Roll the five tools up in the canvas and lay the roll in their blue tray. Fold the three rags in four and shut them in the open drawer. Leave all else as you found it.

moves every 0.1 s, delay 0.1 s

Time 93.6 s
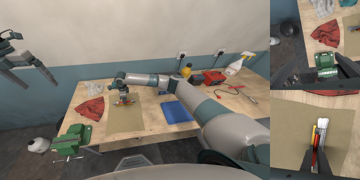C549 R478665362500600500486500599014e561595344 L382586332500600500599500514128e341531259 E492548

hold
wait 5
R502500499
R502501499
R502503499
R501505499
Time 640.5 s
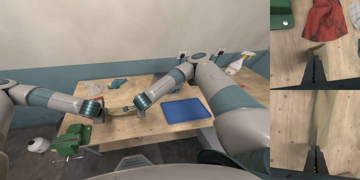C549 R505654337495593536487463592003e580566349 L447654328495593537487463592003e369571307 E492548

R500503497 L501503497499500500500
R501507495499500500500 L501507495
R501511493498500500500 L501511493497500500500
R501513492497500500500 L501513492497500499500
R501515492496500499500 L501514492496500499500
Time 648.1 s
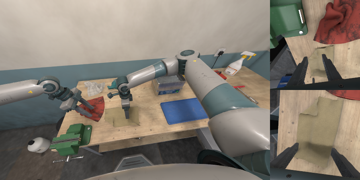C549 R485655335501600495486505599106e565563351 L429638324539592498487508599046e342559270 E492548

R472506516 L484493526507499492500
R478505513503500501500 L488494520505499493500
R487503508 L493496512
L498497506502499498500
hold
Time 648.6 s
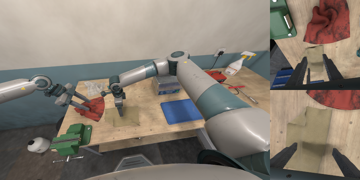C549 R474658343500600499487501599115e555565351 L423635335550587506486501599050e340560264 E492548

R501499499
hold
hold
R501503499500500500494
R501508499500501500487
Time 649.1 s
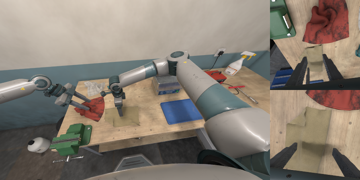C549 R473658343500600500487500599115e554565351 L422635335550586507486500599050e339560263 E492548

R501513499
R501515498500501500495
R501517498
R501517498500501500500
R501516499
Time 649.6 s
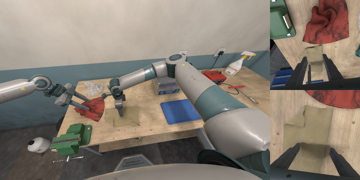C549 R473664342500600499488501599097e553569351 L423635335550587507486500599050e339560263 E492548

R501515499
R502510499
hold
hold
hold
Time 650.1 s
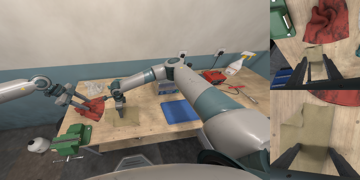C549 R473669342500600499488501599097e553572350 L423635335550587507486500599050e339560263 E492548

hold
R501500499
R501501499
R501502499
R501504499
R501505499
R501505500
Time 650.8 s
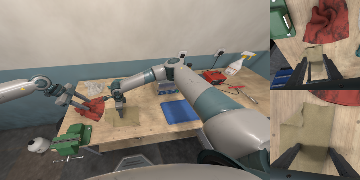C549 R473670342500600499488501599097e553573350 L423635335550587507486500599050e339560263 E492548

R501504500
R501503500
R501502499
hold
hold
hold
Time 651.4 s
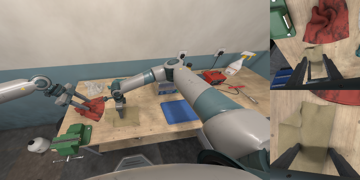C549 R473671343500600499488501599097e553574350 L423635335550587507486500599050e339560263 E492548

R501500500501500500496
hold
hold
hold
R501500500500500500495
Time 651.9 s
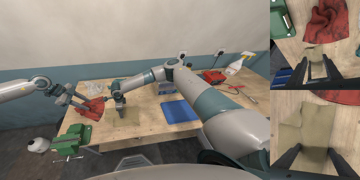C549 R473671343500600499488501599093e553574350 L422635335550587507486500599050e339560263 E492548

hold
R501500500501500500496
hold
R501500499501500500495
hold
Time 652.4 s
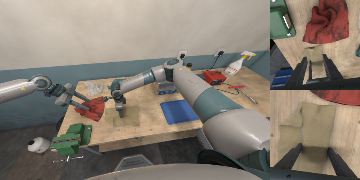C549 R473671343501600499488501599085e552574350 L422635335550587507486500599050e339560263 E492548

hold
hold
R501499500500500501496
hold
R501500500501500500496
R501500500501500500500
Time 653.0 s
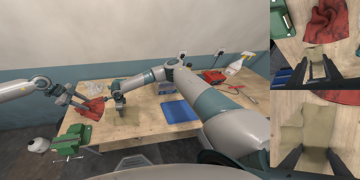C549 R473672342500600499488501599076e553574350 L423635335550587507486500599050e339560263 E492548

R501500500501500500496
hold
R501500500500500500496
hold
R501500499500500500496
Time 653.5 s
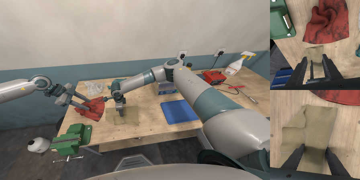C549 R473672343500600500488500599066e553574350 L423635335550587507486500599050e339560263 E492548

hold
R501499499501500500496
hold
R501499500501500500496
hold
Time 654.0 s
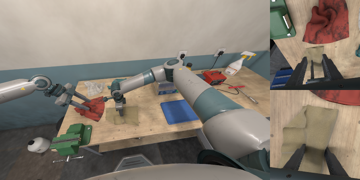C549 R473672342500600499488501599059e552574350 L423635335550587507486500599050e339560263 E492548

R501499500500500500496
hold
R501499499500500500496
hold
R501499499501500501505
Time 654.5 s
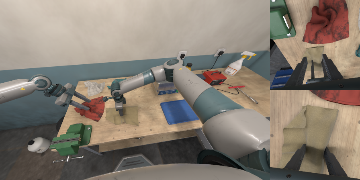C549 R473672343501600499488501599056e552574350 L423635335550587507486500599050e339560263 E492548

hold
hold
R501499500500500500500
hold
hold
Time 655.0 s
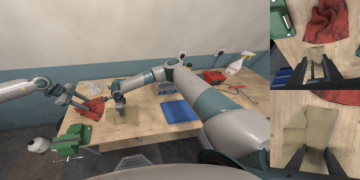C549 R473672342500600499488501599056e553575350 L423635335550587507486500599050e339560263 E492548

hold
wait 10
R501497499e499495501
R501495499 Le501498503
R501493499
R501490498
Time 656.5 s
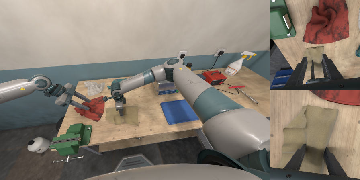C549 R473671343500600499488501599056e552573350 L423635335550587507486500599050e339560263 E492548

R501488498
R501488498
R501489499
R501491499
R501491499
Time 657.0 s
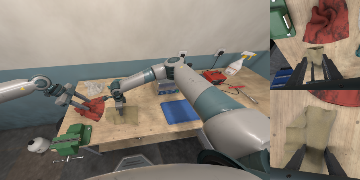C549 R473668342500600499488501599056e553571350 L423635335550587507486500599050e339559263 E492548

hold
hold
hold
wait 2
R502493498
R502489497
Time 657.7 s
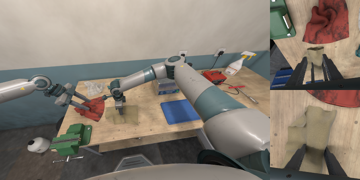C549 R473667342500600499488501599056e553570350 L423635335550587507486500599050e339559263 E492548

R502483497
R501480497
R501477497
R501475496
R502475496
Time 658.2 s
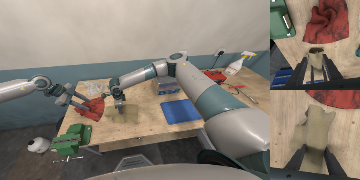C549 R473661341500600499488501599056e554567351 L423635335550587507486500599050e339559263 E492548

R502475496
R502476496
R501478496
R501481497
R501484498
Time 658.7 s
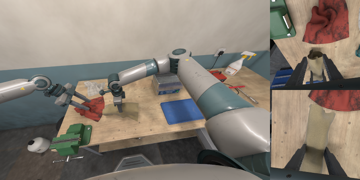C549 R473652340500600499488501599056e555562351 L423635335550587507486500599050e339559263 E492548

hold
hold
hold
hold
hold
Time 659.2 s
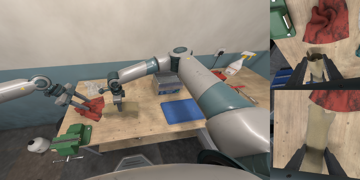C549 R473649340500600499488501599056e555560352 L423635335550587507486500599050e339559263 E492548

hold
hold
hold
hold
hold
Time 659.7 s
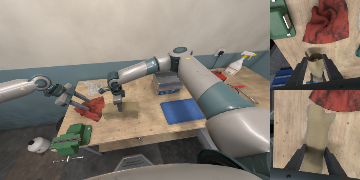C549 R474649340500600499488501599056e555560352 L423635335550587507486500599050e339559263 E492548

hold
hold
hold
hold
hold
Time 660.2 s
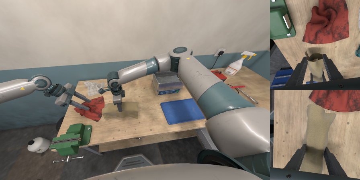C549 R473649340500600499488501599056e555560352 L423635335550587507486500599050e339559263 E492548

hold
hold
hold
hold
hold
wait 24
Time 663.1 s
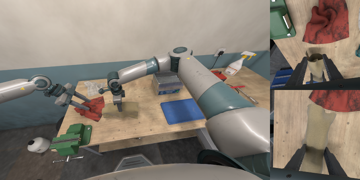C549 R473649340500600499488501599056e555560352 L423635335550587507486500599050e339559263 E492548

hold
hold
hold
hold
hold
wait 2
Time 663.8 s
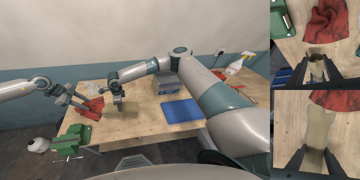C549 R473649340500600499488501599056e555560352 L423635335550587507486500599050e339559263 E492548

hold
hold
hold
R502501498500500500496
hold
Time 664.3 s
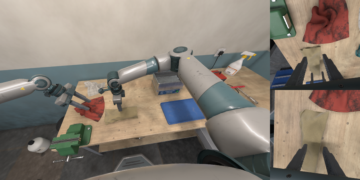C549 R473649340500600500488501599051e555560352 L423635335550587507486500599050e339559263 E492548

R502501499500500500496
R501500499500500500496
R501499499500500500496
R501499499500500500496
R504497500500500500496
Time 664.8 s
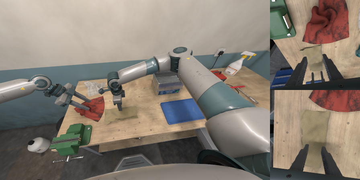C549 R473649340500600499488501599039e555560352 L423635335550587507486500599050e339559263 E492548

R506496500500500500496
R506497500500500500496
R504498499500500500496
R502499499500500500496
R501499499500500500496
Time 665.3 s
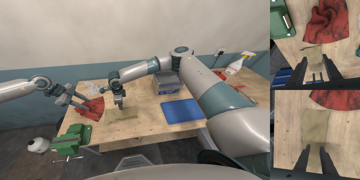C549 R475649340500600499488501599029e556560352 L422635335550587507486500599050e339559263 E492548

R501499499500500500496
R501499499500500500496
R501499499500500500496
R501499499500500500496
R501499499500500500496
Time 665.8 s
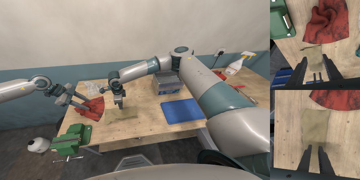C549 R475649340501600499488501599019e556560352 L422635335550587507486500599050e339559263 E492548

R501499499500500500496
R501499499500500500496
R501499499500500500496
R502499499500500500496
hold
